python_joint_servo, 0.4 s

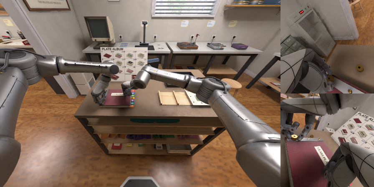R joints 73 31 -65 86 -118 51 -145, 637 110 43, 1 18 -98, 77 63 12, 0, tips 22 48 87, 19 52 135, 7 47 80, -11 44 72. L joints 89 51 -92 97 114 -106 -154, 580 265 52, -1 0 -100, 82 -58 -1, 15, tips 15 -32 134, 26 -64 136, 7 -63 136, -11 -43 72. Torso joints 690. Base. Head 0 42. Camera 138 0 516, 74 0 -67, 0 -100 0
right.servo_j([1.280, 0.542, -1.142, 1.497, -2.063, 0.882, -2.528])
right.gripper.move(0.000)
right.move_thumb(0.022, 0.048, 0.087)
right.move_index(0.019, 0.052, 0.135)
right.move_middle(0.007, 0.047, 0.080)
right.move_ring(-0.011, 0.044, 0.072)
left.servo_j([1.562, 0.899, -1.610, 1.691, 1.984, -1.852, -2.692])
left.gripper.move(0.015)
left.move_thumb(0.015, -0.032, 0.134)
left.move_index(0.026, -0.064, 0.136)
left.move_middle(0.007, -0.063, 0.136)
left.move_ring(-0.011, -0.043, 0.072)
torso.move(0.690)
base.move(0.000, 0.000, 0.000)
head.move(0.001, 0.732)

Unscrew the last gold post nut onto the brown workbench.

right.servo_j([1.273, 0.535, -1.150, 1.486, -2.066, 0.880, -2.533])
right.move_index(0.017, 0.059, 0.136)
right.move_middle(0.006, 0.047, 0.080)
right.move_ring(-0.011, 0.043, 0.072)
left.servo_j([1.555, 0.908, -1.600, 1.611, 2.094, -1.812, -2.530])
left.gripper.move(0.000)
left.move_thumb(0.017, -0.042, 0.132)
left.move_index(0.025, -0.061, 0.134)
left.move_middle(0.007, -0.060, 0.133)
left.move_ring(-0.011, -0.044, 0.067)
head.move(0.003, 0.733)
